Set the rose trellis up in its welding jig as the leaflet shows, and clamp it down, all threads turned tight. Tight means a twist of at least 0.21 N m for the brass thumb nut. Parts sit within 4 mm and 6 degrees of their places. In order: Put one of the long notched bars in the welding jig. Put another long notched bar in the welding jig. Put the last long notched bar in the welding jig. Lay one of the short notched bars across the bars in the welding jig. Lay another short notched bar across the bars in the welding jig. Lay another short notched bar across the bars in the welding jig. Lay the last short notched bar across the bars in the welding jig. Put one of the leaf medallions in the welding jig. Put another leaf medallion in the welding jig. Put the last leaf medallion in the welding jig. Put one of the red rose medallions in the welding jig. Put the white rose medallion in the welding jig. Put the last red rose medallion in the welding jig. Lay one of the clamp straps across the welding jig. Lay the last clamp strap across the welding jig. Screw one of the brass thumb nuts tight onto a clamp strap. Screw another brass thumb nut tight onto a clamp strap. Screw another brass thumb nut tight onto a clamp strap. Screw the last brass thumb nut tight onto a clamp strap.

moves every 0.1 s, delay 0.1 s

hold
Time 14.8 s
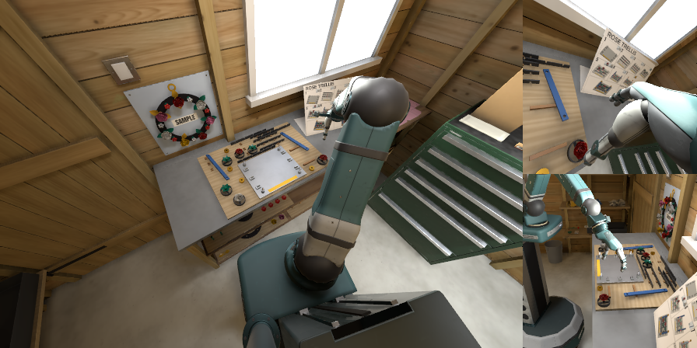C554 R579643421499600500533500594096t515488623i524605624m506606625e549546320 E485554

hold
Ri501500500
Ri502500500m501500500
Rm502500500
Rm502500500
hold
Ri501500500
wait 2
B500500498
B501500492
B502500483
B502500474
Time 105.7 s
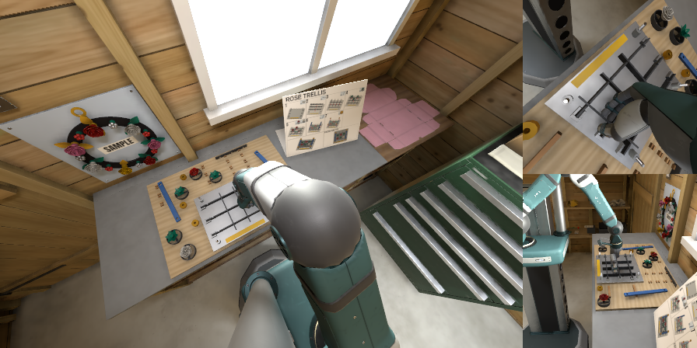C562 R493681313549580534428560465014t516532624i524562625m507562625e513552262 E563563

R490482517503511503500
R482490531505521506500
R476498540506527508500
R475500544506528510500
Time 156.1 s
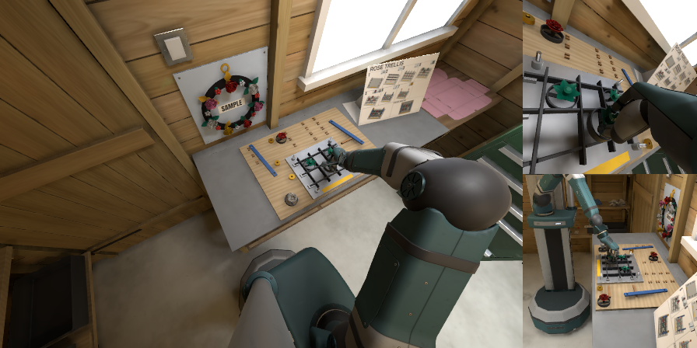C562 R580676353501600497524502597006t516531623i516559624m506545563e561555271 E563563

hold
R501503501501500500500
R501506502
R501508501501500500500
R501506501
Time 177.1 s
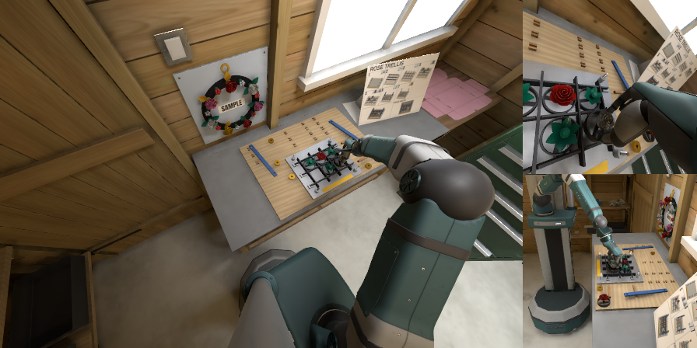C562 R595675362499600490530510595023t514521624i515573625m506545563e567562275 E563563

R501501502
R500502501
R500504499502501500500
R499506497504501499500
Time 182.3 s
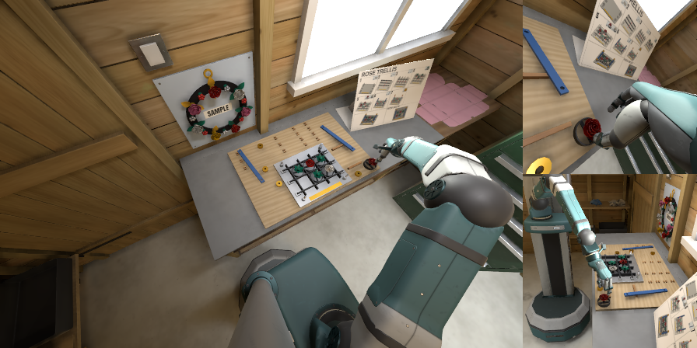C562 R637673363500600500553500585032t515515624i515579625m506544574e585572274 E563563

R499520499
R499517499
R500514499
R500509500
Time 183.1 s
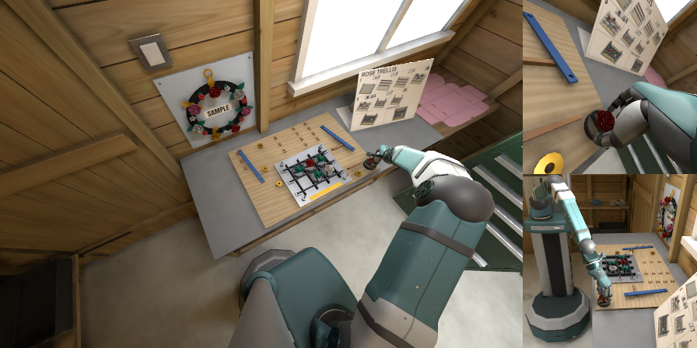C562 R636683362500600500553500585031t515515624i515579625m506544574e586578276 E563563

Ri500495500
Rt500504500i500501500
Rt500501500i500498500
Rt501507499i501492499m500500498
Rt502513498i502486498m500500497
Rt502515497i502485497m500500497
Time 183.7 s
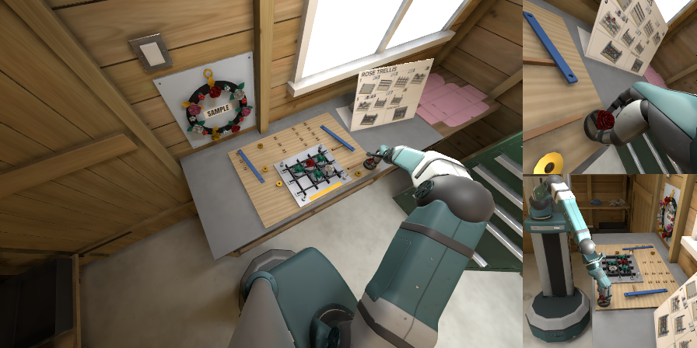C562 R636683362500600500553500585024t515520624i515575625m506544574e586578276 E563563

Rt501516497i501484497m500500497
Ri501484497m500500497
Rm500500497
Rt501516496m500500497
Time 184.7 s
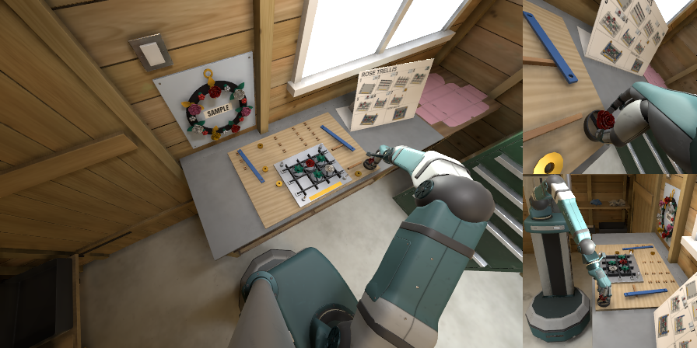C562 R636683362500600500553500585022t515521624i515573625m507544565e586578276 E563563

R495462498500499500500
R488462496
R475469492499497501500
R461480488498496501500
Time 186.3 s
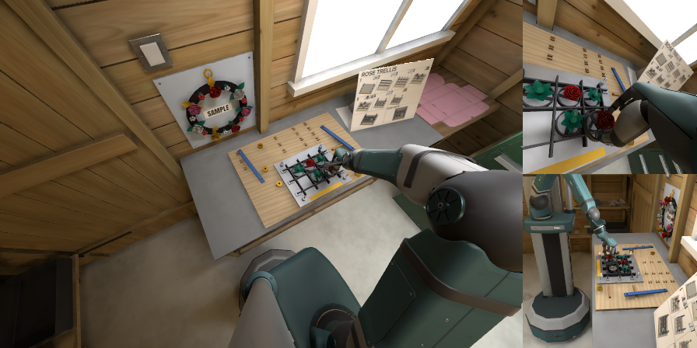C562 R574665343498600494524507597022t515522624i515573625m507545563e557545261 E563563

R448502486497490501500
R454505488498491501500
R470512493499495501500
R486518497
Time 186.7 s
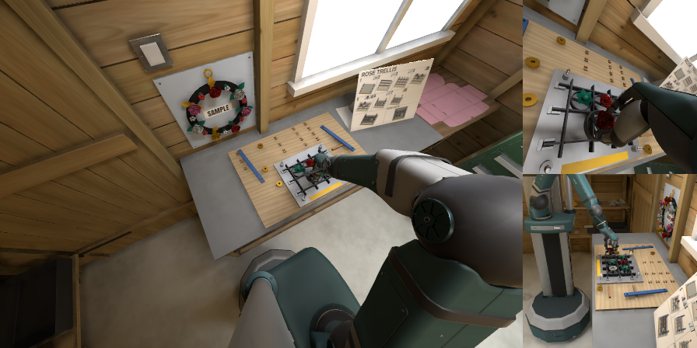C562 R554666337499600491511509599022t515522624i515573625m507545563e549542258 E563563

R496515500
hold
hold
R499499499
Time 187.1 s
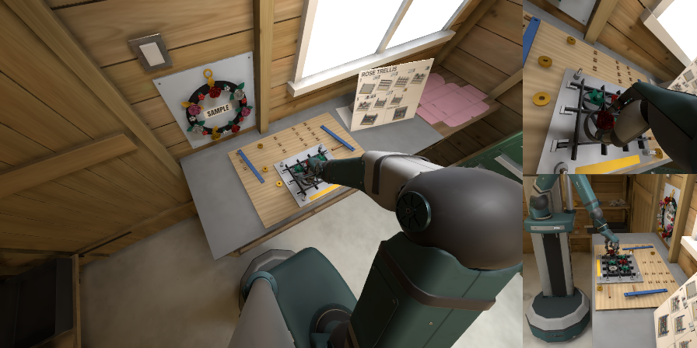C563 R550672336498599490510510599022t515522624i515573625m507545563e548544261 E563563

hold
hold
hold
R500505501500498499500
R500510501501498499500
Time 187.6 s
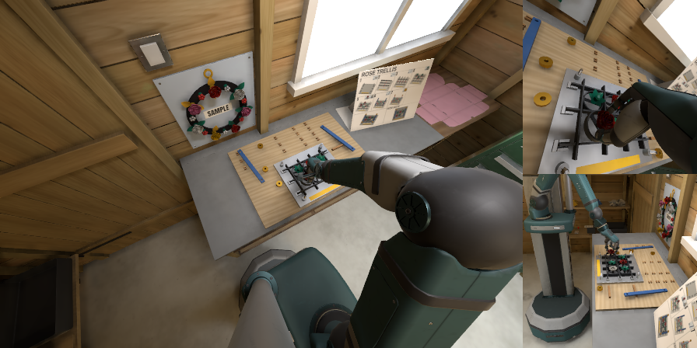C562 R550672336498600490509510599022t515522624i515573625m507545563e548544262 E563563

R500511501
R500507500
R500504501
R501502503
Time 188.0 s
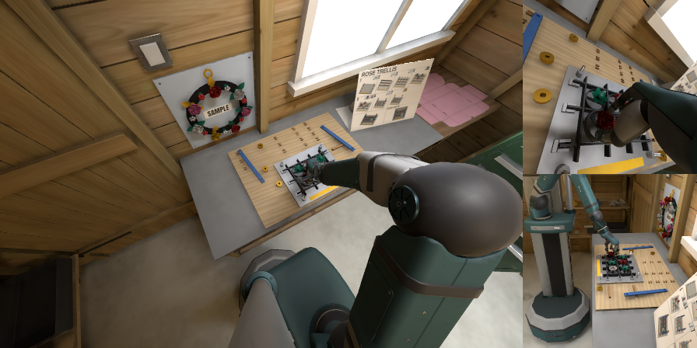C562 R550676337499600491508509599022t515522624i515573625m507545563e548546264 E563563

R501501503
R501502501
R500504498502499499500
R499506497504498498500
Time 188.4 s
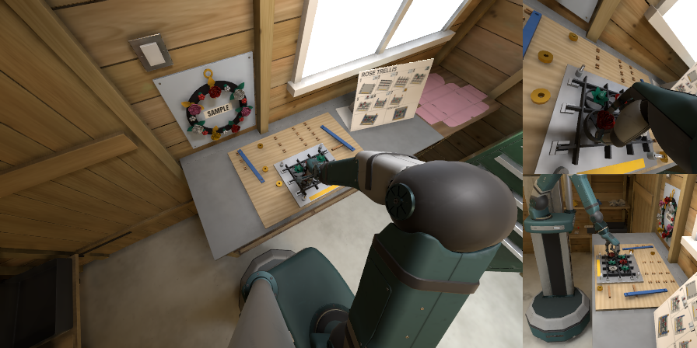C562 R550677337499600491508509599022t515522624i515573625m507545563e549547265 E563563

R499508496506497498500
R499508496508497498500
R499507496506498498500
R499505497504499499500
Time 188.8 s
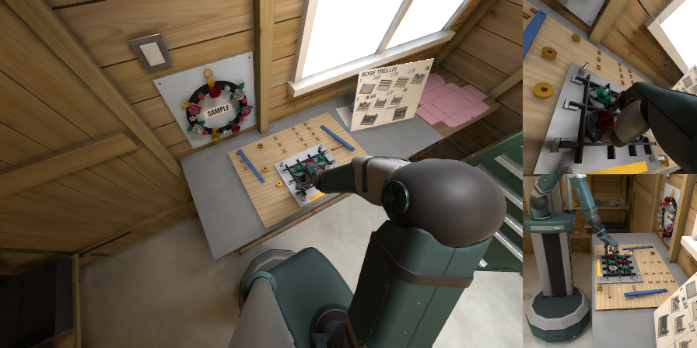C562 R550680336502600500504500600022t515522624i515573625m507545563e548549267 E563563

hold
hold
R500501500
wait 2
Rt500508499i501492499
Rt500499500i500499500
Rt500498500i500502500
Rt500496500i500504500
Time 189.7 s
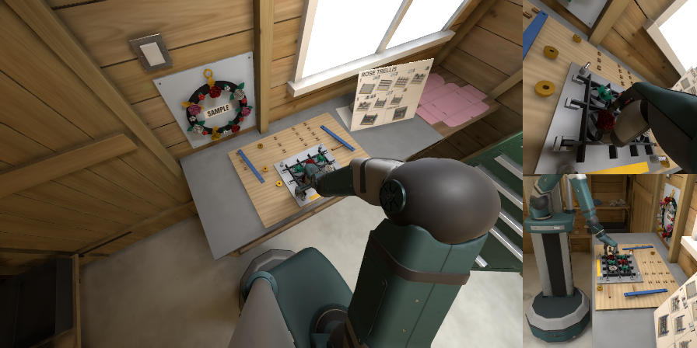C562 R550681336503600502504497600023t514521624i515574626m507545563e548549268 E563563

hold
hold
Rm500499505
Rm500498507
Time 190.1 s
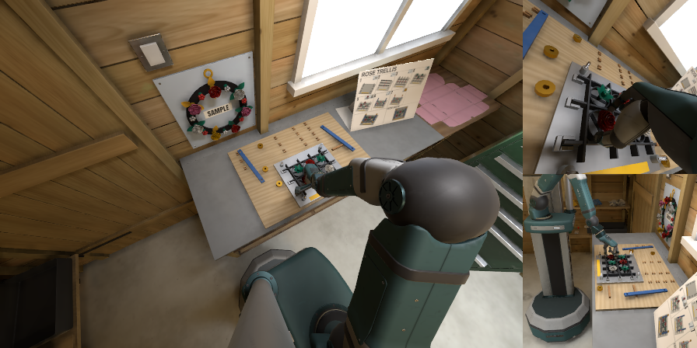C562 R550681336503600502504498600029t514517624i515578626m507545563e548549268 E563563

Rt501499500m500499508
Rm500500506
R500494500m500500505
R500482500
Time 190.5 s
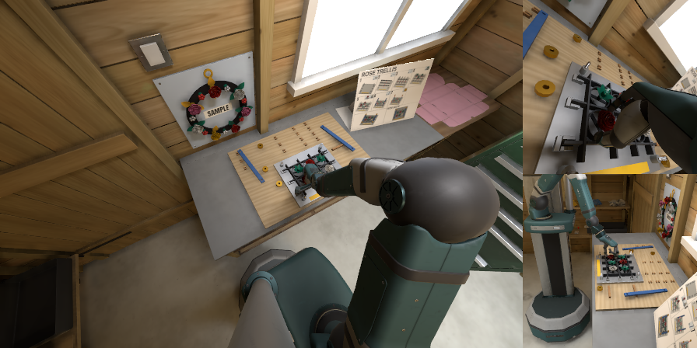C562 R550681336503600502504498600029t515517624i515578626m507544572e548549268 E563563

R500474499
R500473499
R500480500
hold
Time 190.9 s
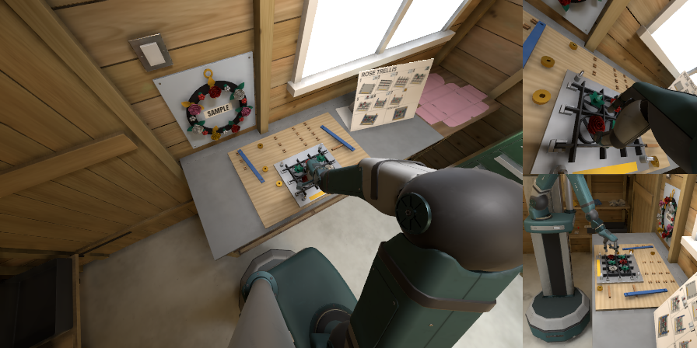C562 R550671336503600503504497600029t515517624i515578626m507543574e548544261 E563563

R500498500
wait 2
Rt500499500i500501500
Rt500493501i500508501
Rt500483501i500518500
Rt500476500i500524499
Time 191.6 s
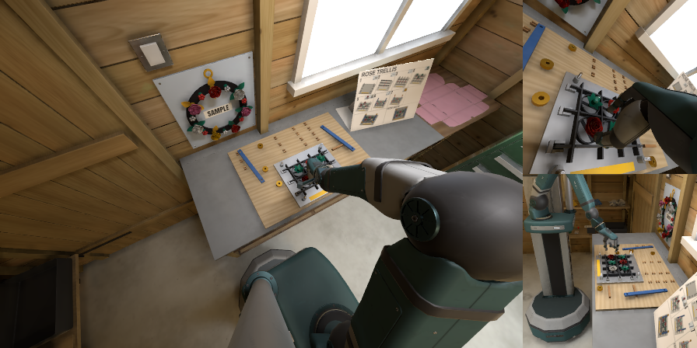C562 R550670336503600502504498600031t515515624i515580626m507543574e548543259 E563563

Rt500478498i501520497
hold
Rt500494498
hold
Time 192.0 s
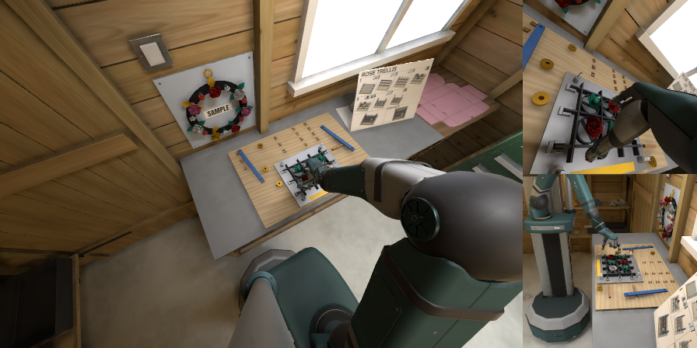C562 R550670336503600502504498600068t515490624i515604624m507543574e548543259 E563563

hold
hold
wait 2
R506497508501503501500t500515501i499483500
R514496518502507503500t500518498i499481497
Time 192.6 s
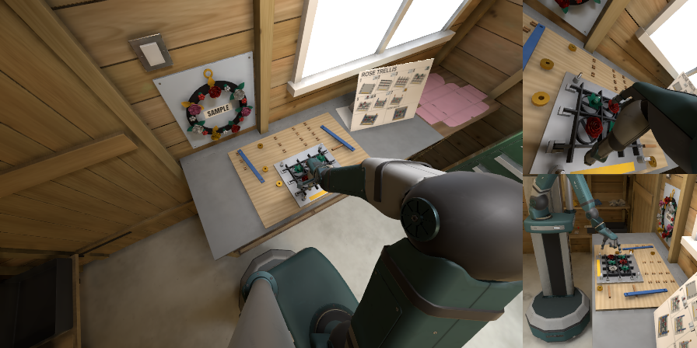C562 R550670336503600502504498600071t515488623i515606623m507543574e548543259 E563563

R524500529502512506500t500516496i500484494
R531504538503515507500t500512489i501486484
R534507542504517508500t501511485i501489486
R536508542505517508500t501512487i501490490
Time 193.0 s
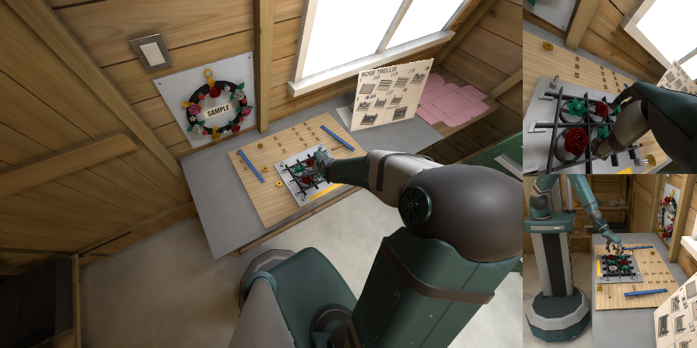C562 R558670347496600505519496598041t515508619i515583617m507543574e551547264 E563563

R536508542505516508500t501513492i501492497
R536507543505516508500t500503497i500499499
R536508543506516508500t501504499i501496500
R537508542506515508500i500498500
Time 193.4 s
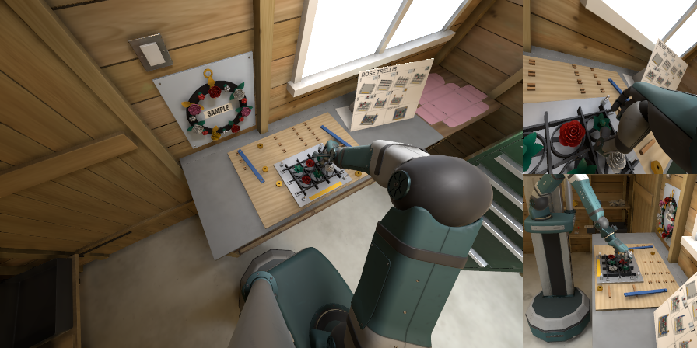C562 R571673365486598513542494591021t516521607i517572607m507543574e558557274 E563563

R536508542506514508500
R536508542506514508500t500502500
R536508542507514508500i500498500
R536508541507514508500t500504499i501495498m500500498
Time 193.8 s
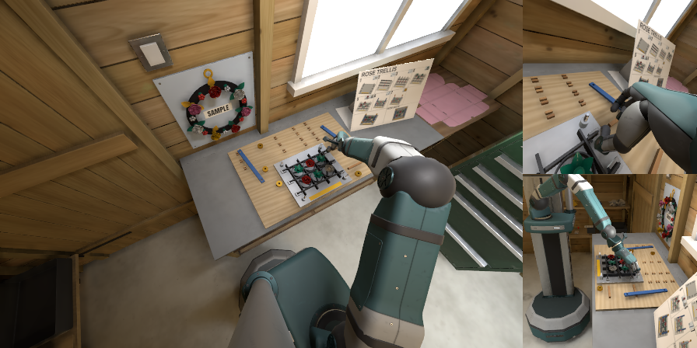C562 R585676383478595523560494580019t517523606i517570607m507543574e564571282 E563563

R535508540506513508500t500501500i500498500m499500500
R532508537506512508500i500502500m500500501
R525509528505509506500
R517510518504506503500i500502501
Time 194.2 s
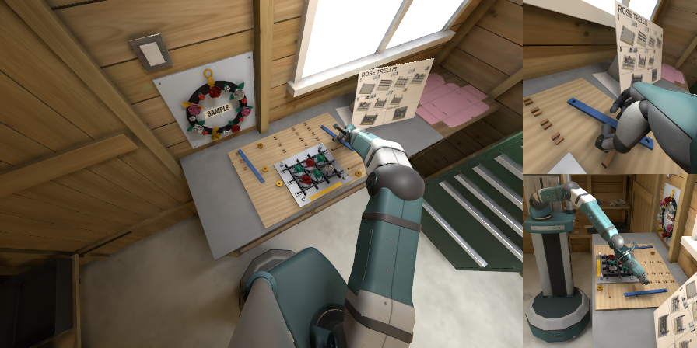C563 R599679400473590535574497567015t517525606i517568607m506543574e570589288 E563563

R509507509t500499500
R504503503502501500500
hold
hold
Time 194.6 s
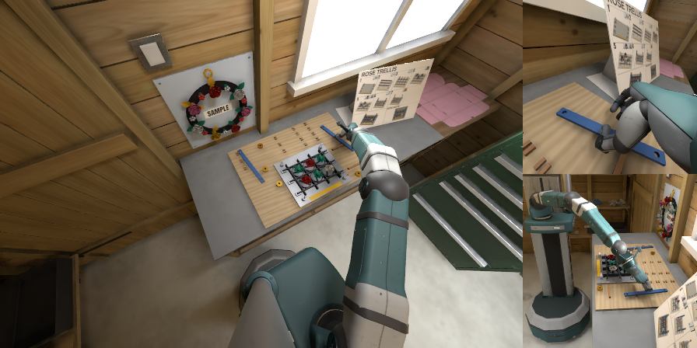C563 R603682405472588539577497563017t517524606i517570608m507543575e572598289 E563563

hold
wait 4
R499500501
hold
hold
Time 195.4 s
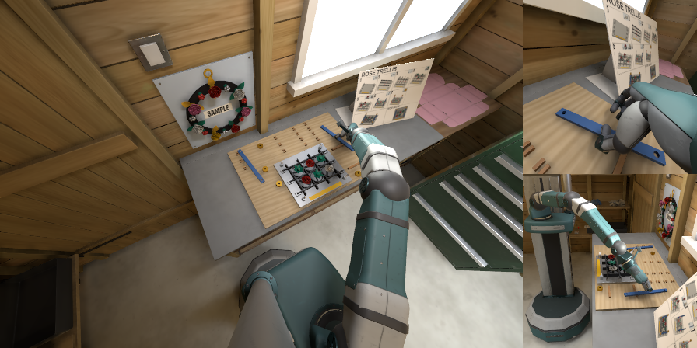C562 R603682405472587540578496563017t517524606i517570608m507543575e572598289 E563563

hold
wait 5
R500501499
R499506497
R497512496500501501500
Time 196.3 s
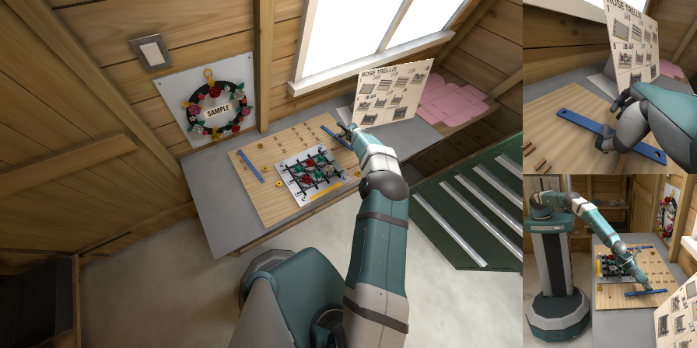C562 R603682405472587540578496563017t517524606i517570608m507543575e572598289 E563563

R497516497
R499517499
R500515500
R500512500
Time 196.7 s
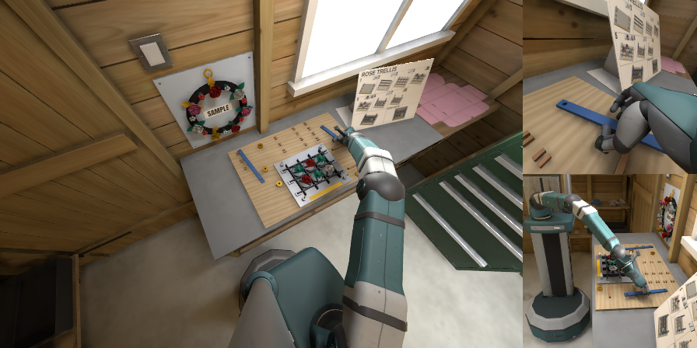C562 R602689404471587540578497563017t517524606i517570608m507543575e572601290 E563563

R500507500
hold
hold
Rt500505500i500495500
hold
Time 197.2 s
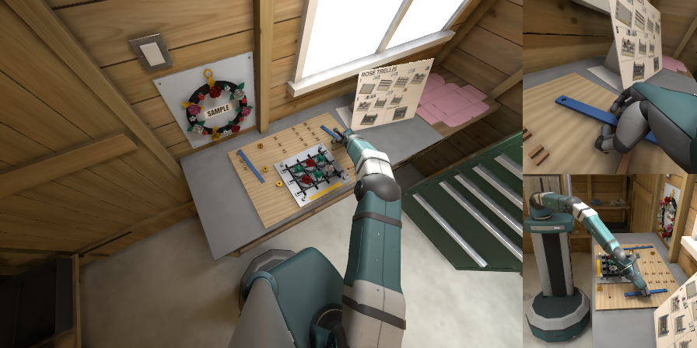C562 R602691404471587540578497563017t517524606i517570608m507543574e572604290 E563563

Rt501504500i501495500
Rt501502500i501495500
Ri501495500
Rt500502500i500495500
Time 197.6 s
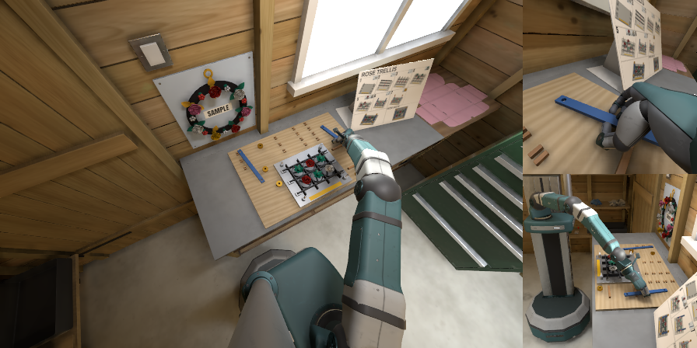C562 R602691404471587540578497563010t518529606i518564608m507543574e572604290 E563563

Rt500503500i500500499
Rt500501500i500499499
Rt501507497i502491496m500500498
Rt501515492i503483491m500500497
Rt502521489i504479487m500500497
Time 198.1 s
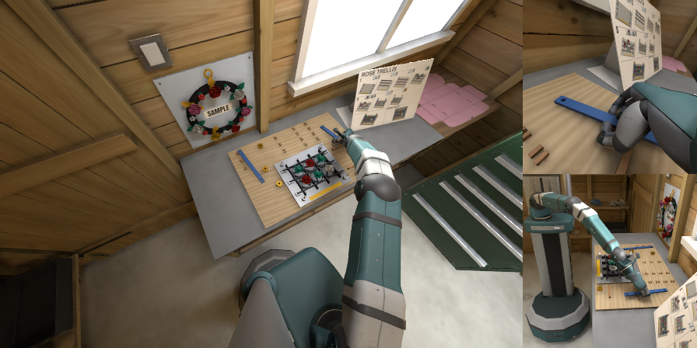C562 R602691404471587540578497563007t518531606i518562608m507543574e572604290 E563563

Rt502521488m500500497
Rt502523487i502479486m500500497
Ri503478485m500500497
Rt503522487m500500497
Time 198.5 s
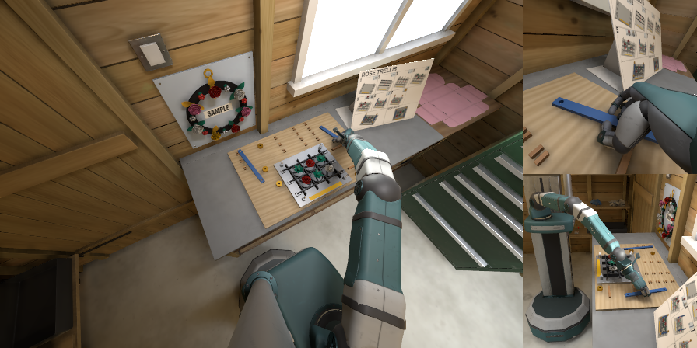C562 R602691404471587540578497563006t517531607i519561609m507543570e572604290 E563563

hold
Rm500500497
Rt502517491i503482489
Rt501506497i501493497m500500501
Rt500499500i500501500
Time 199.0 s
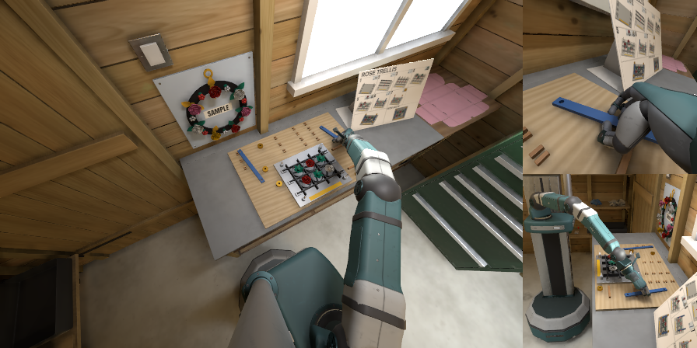C562 R602691404471587540578497563006t517531607i518561609m507543566e572604290 E563563

Rt500496500i500503500
Rt499494500i499505500
Rt499491500i499510499m500500503
R500499500501500500500t500495500i499507499m500500504
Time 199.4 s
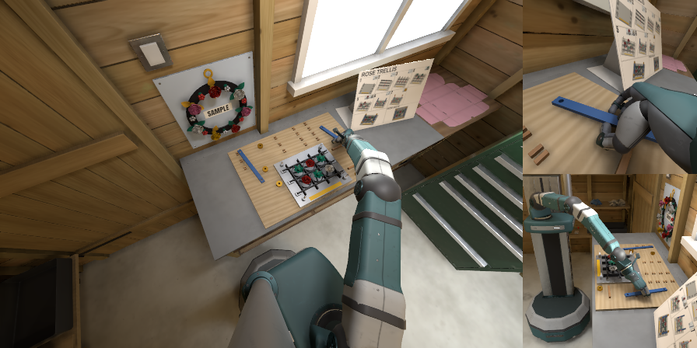C563 R602692404471587540578497563012t517527607i518565609m507543568e572604290 E563563

Rt500498500i499504499m500500505
Rt500501500
Ri500499500m500500502
hold
Rm500500501
hold
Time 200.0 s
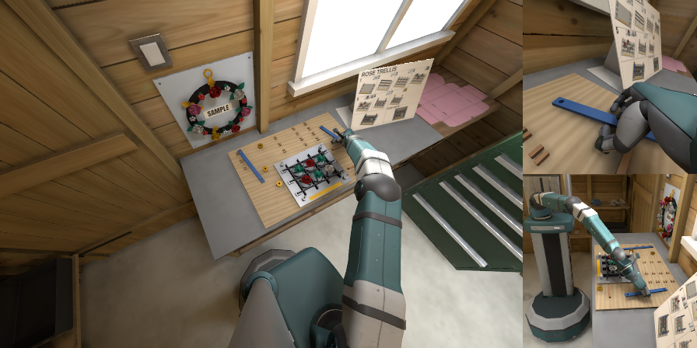C562 R602692404471587541578497562018t517524607i517570608m507543574e572604290 E563563

R500497500
R500494499
R500492499
R500490500
R500486500
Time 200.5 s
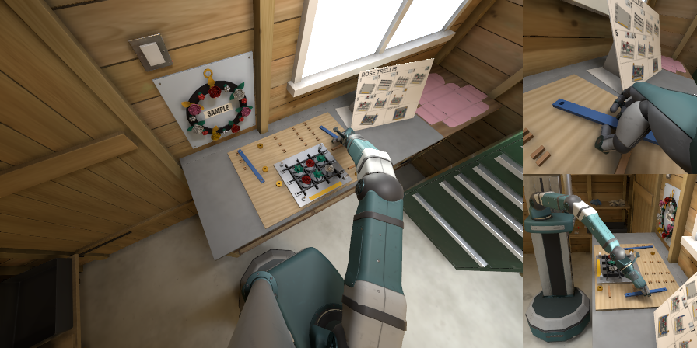C562 R602690404471587541578497562018t517524607i517570608m507543574e572602290 E563563

R500483500
R500483501
R500486502
R500492502
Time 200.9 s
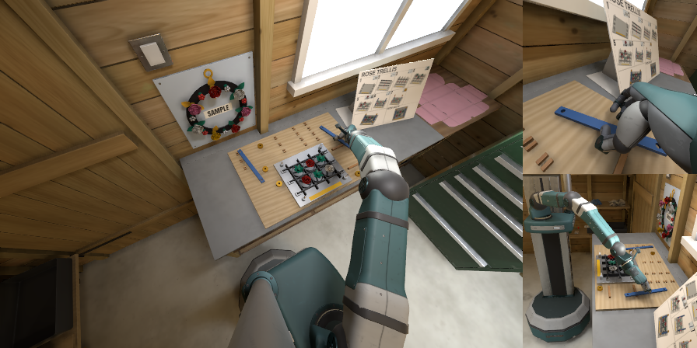C562 R602684404471587541578496562018t517524607i517570608m507543574e572598290 E563563

hold
hold
hold
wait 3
R500507498499499499500
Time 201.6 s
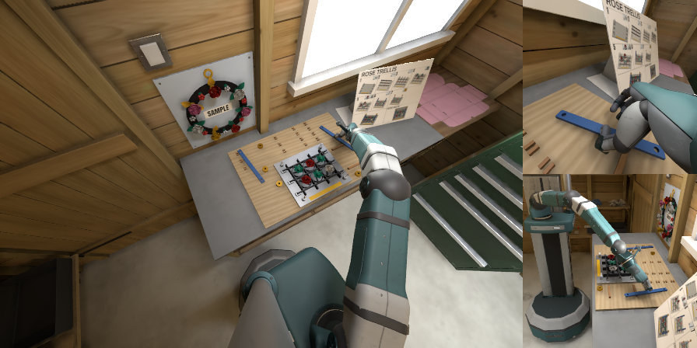C562 R602682405471587541578497562018t517524607i517570608m507543574e571597289 E563563

R500515498498498498500
R500519498498498498500
R499517499
R499514499
